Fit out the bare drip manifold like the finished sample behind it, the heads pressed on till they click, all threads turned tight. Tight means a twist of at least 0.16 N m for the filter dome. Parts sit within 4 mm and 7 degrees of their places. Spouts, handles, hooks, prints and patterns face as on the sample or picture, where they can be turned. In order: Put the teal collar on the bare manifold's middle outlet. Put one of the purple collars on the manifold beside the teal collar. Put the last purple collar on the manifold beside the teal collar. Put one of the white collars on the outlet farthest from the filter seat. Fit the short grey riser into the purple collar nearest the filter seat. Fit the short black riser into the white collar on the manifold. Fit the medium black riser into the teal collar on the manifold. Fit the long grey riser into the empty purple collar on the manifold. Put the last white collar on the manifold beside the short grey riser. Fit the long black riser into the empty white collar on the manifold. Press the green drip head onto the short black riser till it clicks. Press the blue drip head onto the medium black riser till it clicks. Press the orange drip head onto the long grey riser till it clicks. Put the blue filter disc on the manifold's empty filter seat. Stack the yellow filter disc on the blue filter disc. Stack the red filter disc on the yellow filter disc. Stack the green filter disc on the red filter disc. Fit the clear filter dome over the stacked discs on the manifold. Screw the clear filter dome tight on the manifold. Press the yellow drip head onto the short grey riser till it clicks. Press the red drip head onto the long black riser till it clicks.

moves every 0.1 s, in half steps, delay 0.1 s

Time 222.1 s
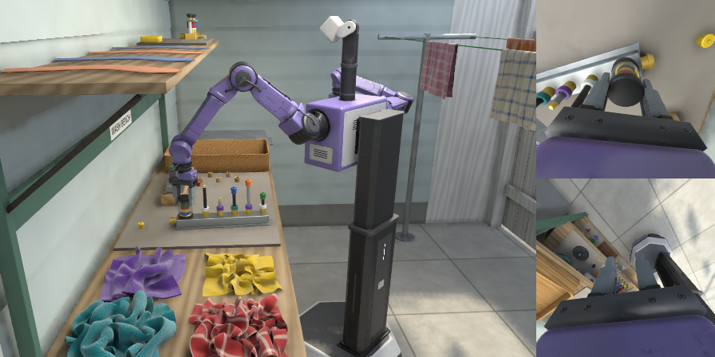C519 R588619827500600500591500459033e661592795 L420659638500600500414500551051e476542639

L497502502500592500500
L497502502500564500500
L497502502500536500500
hold
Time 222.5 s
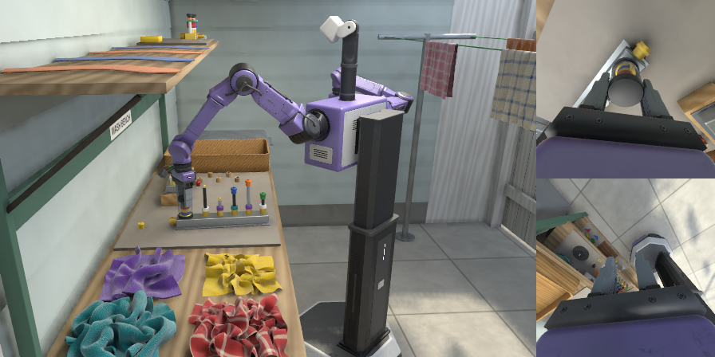C519 R588618827500600500591500459033e661592795 L420659638500600500443501582052e477543633

hold
hold
L497502502502504499510
hold
hold
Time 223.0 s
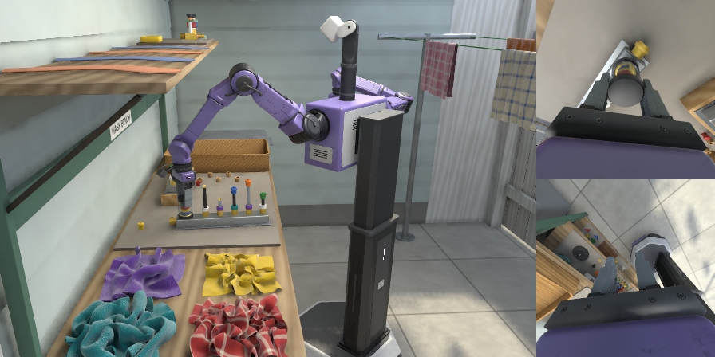C519 R588619827500600500591500459033e661592795 L419659638500600500445500583061e477543632

hold
L502500499
L503484498498500501500
L501466497498496501500
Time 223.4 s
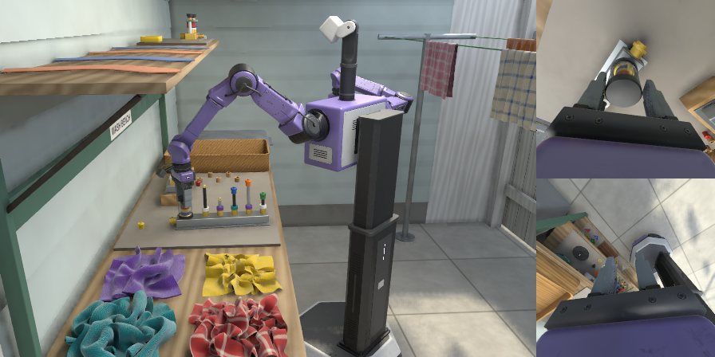C519 R588619827500600500591500459033e661592795 L419659638500600500446500584061e477543632

L491438497499490503500
L475424495498486504479e526468521
L452438493496476505500e504484536
L430468491493466507500
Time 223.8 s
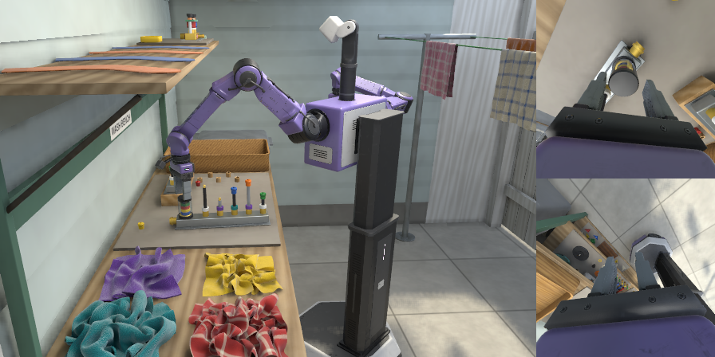C519 R588619827500600500591500459033e661592795 L416647637498600499440500580041e481538635

L415500491491460508500
L411518489491458508500
L413530488491458508500
L415538487491458508500
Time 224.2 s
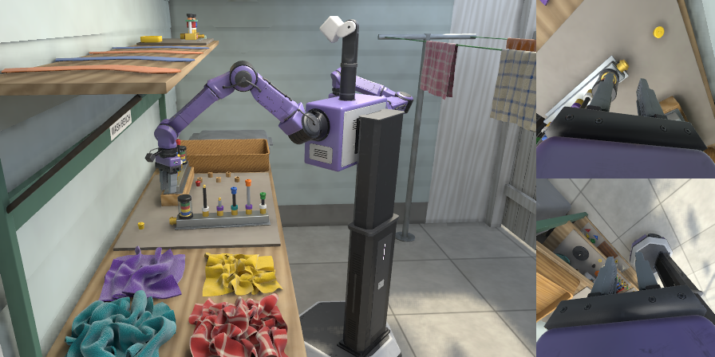C519 R588619827500600500591500459033e661592795 L401646635495600492422501562040e472546643

L416550486488458508500
L417562487488458508500
L426578489490462507500
L437588491492470505500
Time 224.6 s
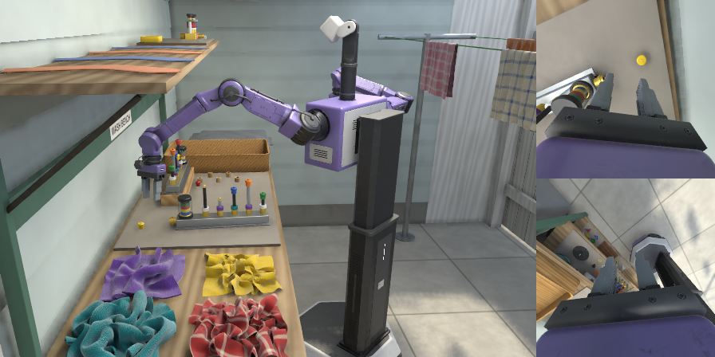C519 R588619827500600500591500459033e661592795 L386655633494599484408501539040e462564649

L458582491495480503500
L480562494
L495534496499496503500
hold
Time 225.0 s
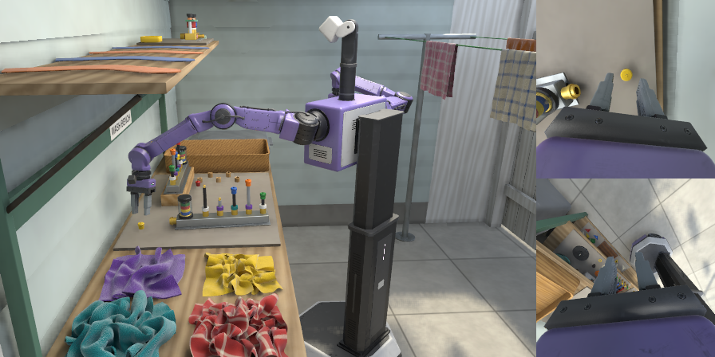C519 R588618827500600500591500459033e661592795 L379668631495598480404501528040e458580650

L500504500
hold
hold
L497512495
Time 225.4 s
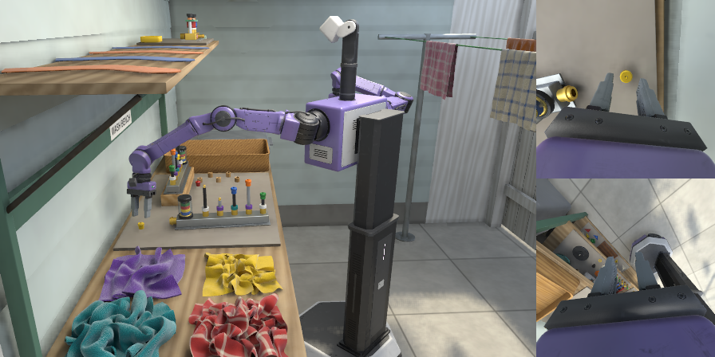C519 R588619827500600500591500459033e661592795 L379669631494598480404500528040e458580650

L495522492
L495536492
L496544493500502500500
L498542497
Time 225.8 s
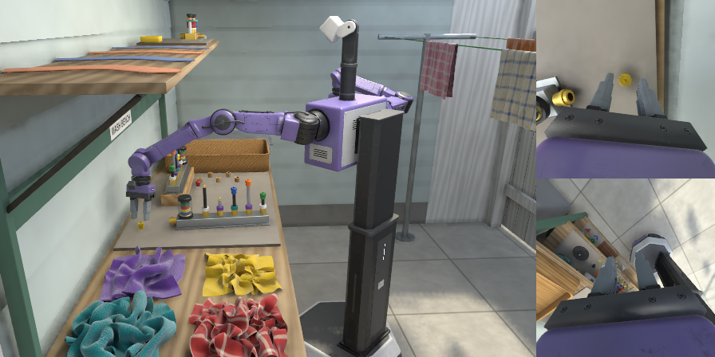C519 R588619827500600500591500459033e661592795 L378673630494598480404500528040e457586649

L499534498
L500520500
hold
L500502500
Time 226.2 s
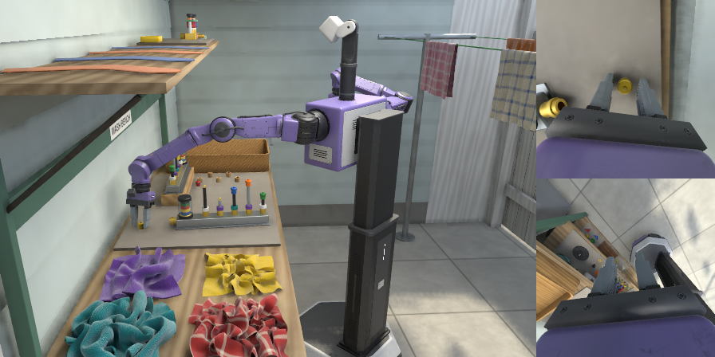C519 R588619827500600500591500459033e661592795 L378679630494598480404500528040e457590649

hold
L500502500500500500460
hold
hold
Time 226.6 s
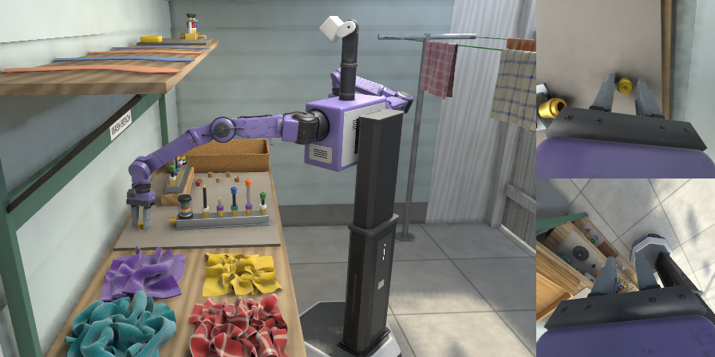C519 R588619827500600500591500459033e661592795 L378679630494598480404500528022e457590649

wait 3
L500486500
L503468501
L514442503500498500500
L532422505500496500500
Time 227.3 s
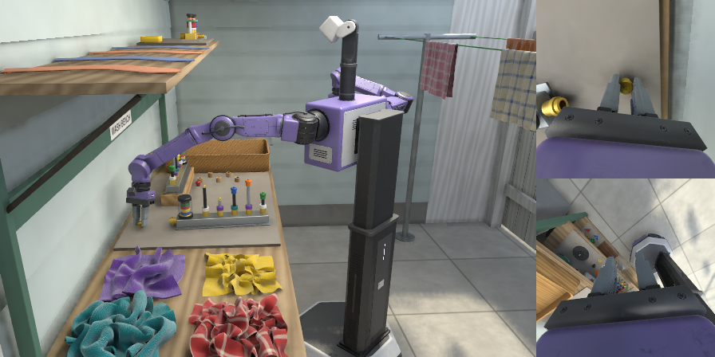C519 R588619827500600500591500459033e661592795 L378675630494598480404500528022e457584649

L553410508499494498500e527372516
L569408510499490498500e539368520
L580412509499488498500e550374522
L588416509499488498500e559382521
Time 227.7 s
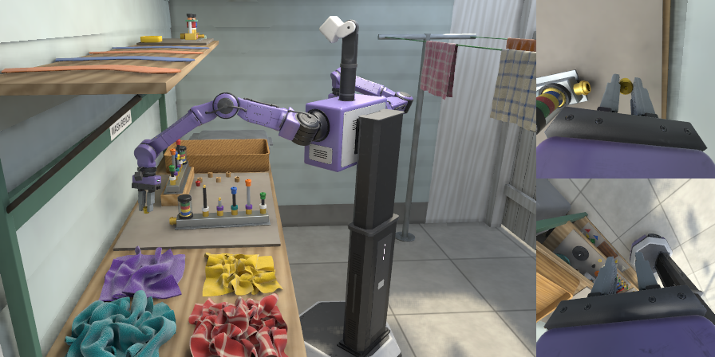C519 R588619827500600500591500459033e661591795 L388659632494598480403499524022e464559652

L593424511501488497500e566394521
L597430513501486497500
L601434515501486497500
L605440515499484498500
